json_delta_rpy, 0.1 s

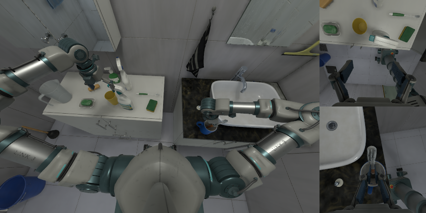R 291 -340 988, -11 -53 -84, -99 17 2, 9. L 417 309 1160, 0 0 -100, 0 -100 0, 96. Base. Camera 80 1 1624, 45 1 -89, 2 -100 0

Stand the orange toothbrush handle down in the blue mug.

{"right": {"position": {"x": 0.0, "y": 0.0, "z": -1.9}, "grip": 0.00}}
